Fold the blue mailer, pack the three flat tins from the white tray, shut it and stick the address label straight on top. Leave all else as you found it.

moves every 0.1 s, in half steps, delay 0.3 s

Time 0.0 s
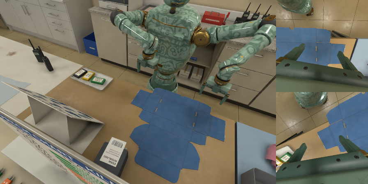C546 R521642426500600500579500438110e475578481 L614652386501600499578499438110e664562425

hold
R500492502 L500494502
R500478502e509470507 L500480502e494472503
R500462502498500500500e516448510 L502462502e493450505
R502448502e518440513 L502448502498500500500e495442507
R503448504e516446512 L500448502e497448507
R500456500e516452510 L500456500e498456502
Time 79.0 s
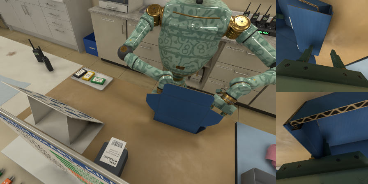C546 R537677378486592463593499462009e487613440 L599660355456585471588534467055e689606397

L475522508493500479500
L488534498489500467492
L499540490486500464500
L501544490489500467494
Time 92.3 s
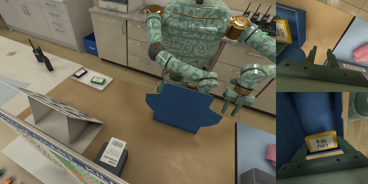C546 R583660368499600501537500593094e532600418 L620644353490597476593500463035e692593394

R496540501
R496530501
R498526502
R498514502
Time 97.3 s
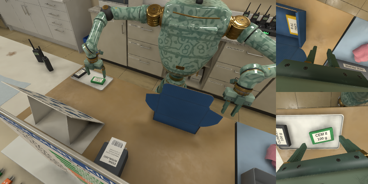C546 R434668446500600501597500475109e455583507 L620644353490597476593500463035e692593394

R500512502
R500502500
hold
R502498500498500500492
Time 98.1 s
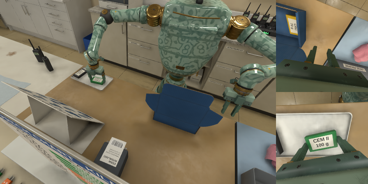C546 R435676446500600500597500475095e454585505 L620644353490597476593500463035e692593394

hold
hold
hold
hold
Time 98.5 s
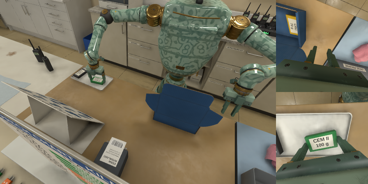C546 R435676446500600500597500475095e454585505 L620644353490597476593500463035e692593394

hold
R500464500
R500428500
R502410498500498500500
R511412494500496500500
R539426476502484500500
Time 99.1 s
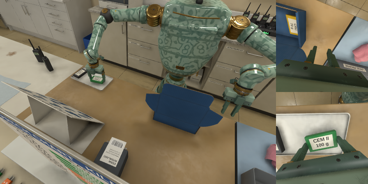C546 R434669445500600500597500475094e455582508 L620644353490597476593500463035e692593394

R569442459502472500500
R595464443500462498500
R608482435500458498500
R613492431500454498500e492522432
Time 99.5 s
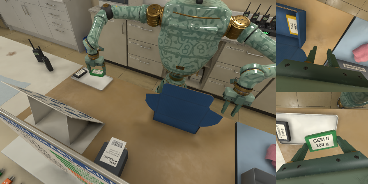C546 R442654441499600500599501486094e455579509 L620644353490597476593500463035e692593394

R613494431500454500500
R615492430500454500500
R616494434500454498500
R613492433500454498500
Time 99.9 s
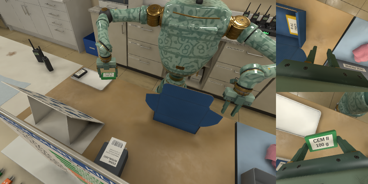C546 R465652427499600500598501518094e453584497 L620644353490597476593500463035e692593394

R613492433500454498500
R613492433500454500500
R613494433500456500500
R613492433498456498500
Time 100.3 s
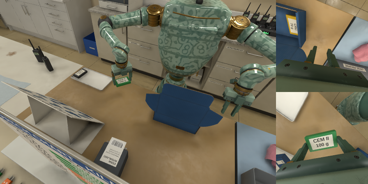C546 R490650412500600500587500550094e456590476 L620644353490597476593500463035e692593394

R616492434498458498500
R616496438498464500500
R618498440500470500500
R619500444500476498500
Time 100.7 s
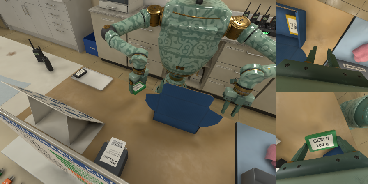C546 R514649398500600500567500575094e466593452 L620644353490597476593500463035e692593394

R619500444498480498500
R619500446498480498500
R619502446498480498500
R612516449498482500500
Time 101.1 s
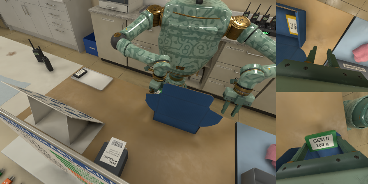C546 R539649386500600501551499586094e485594433 L620644353490597476593500463035e692593394

R598532455498484500500
R565556472498490498500
R530572487
R506580497498498498500
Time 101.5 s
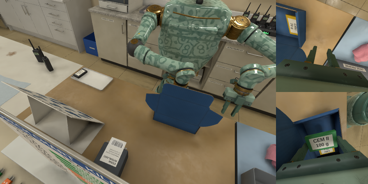C546 R563653375499600502539499592094e508597421 L620644353490597476593500463035e692593394

R498574500
R496556501
R496538501
R496528503
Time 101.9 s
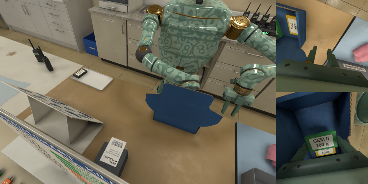C546 R567668373500600501536499593094e515606422 L620644353490597476593500463035e692593394

R496524503
R498516500
R500506500500502500510
R500498500500502500508
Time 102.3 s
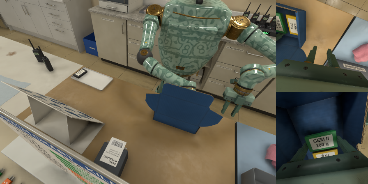C546 R567676373500600500536500593094e516610424 L620644353490597476593500463035e692593394

R500498502
hold
hold
hold
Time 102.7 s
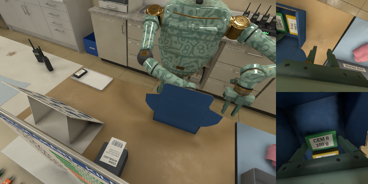C546 R567676373500600500537500593102e516610424 L620644353490597476593500463035e692593394

R500444500
R494390501
R472376512
R445398526500502500503
R413438541
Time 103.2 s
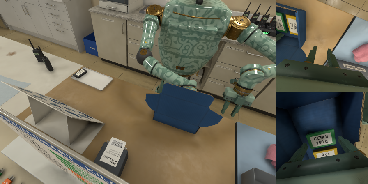C546 R567665373500600500537500593102e513605422 L620644353490597476593500463035e692593394

R389476553502504500500
R375496559e389502567
R376498561502504500504e396504576
R378500561502506500500
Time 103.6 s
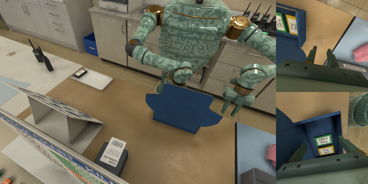C546 R550651381500600499539501592105e494597427 L620644353490597476593500463035e692593394

R376500561
R376500563504504501500
R378500567502504502500
R381500568502504500500
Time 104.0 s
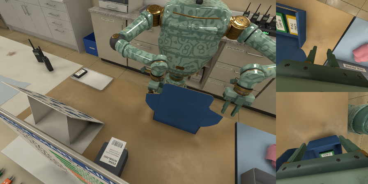C546 R524651393501600499542501591109e473597445 L620644353490597476593500463035e692593394

R381502570
R381502570502502500500
R383502568502504500500
R383500568
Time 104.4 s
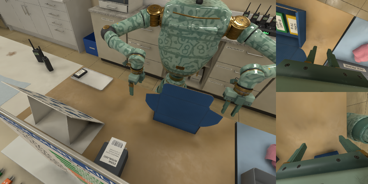C546 R499651407500600500544500590109e459594468 L620644353490597476593500463035e692593394

R383500568500504500500
R383502570
R383502570500504502500
R383500568
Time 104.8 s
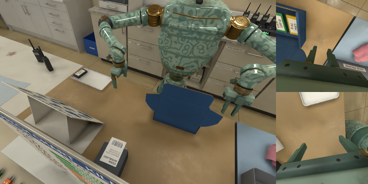C546 R474652421501600500546500589109e454588490 L620644353490597476593500463035e692593394

R383500568500504500500
R385502568
R385502568500502500500
R384500566500502500500
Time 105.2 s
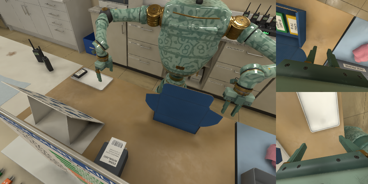C546 R449652436500600500548500588109e454581506 L620644353490596476593500463035e692593394

R382500566500504502500
R382500566500504502500
R385500568
R384502566500502502500
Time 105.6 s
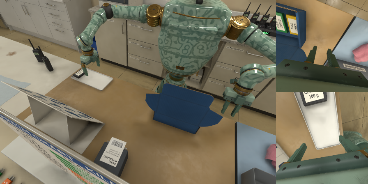C546 R424653450501600500549500587109e455578512 L620644353490596476593500463035e692593394

R392502561500502502500
R433500536
R476500514
R498500500500500502500
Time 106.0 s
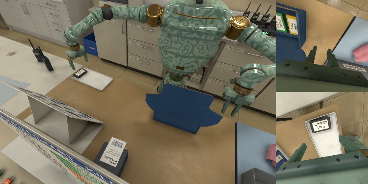C546 R399653464501600500551499586109e454581507 L620644353490596476593500463035e692593394

hold
R502506498
R500534502
R501562504
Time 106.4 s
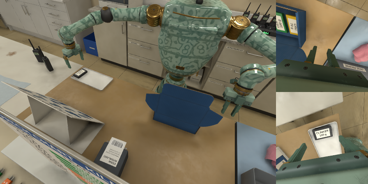C546 R396653466500600500551500586109e454582505 L620644353490596476593500463035e692593394

R499576504
R498574502500498502500
R500564502
R500552500498500502492
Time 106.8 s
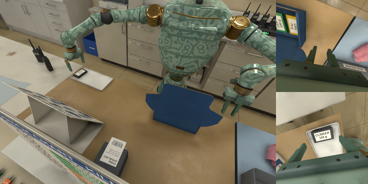C546 R396664466501600500551500586109e454587502 L620644353490597476593500463035e692593394

R500534500
R500518500e501504490
R500518500500498500493
hold
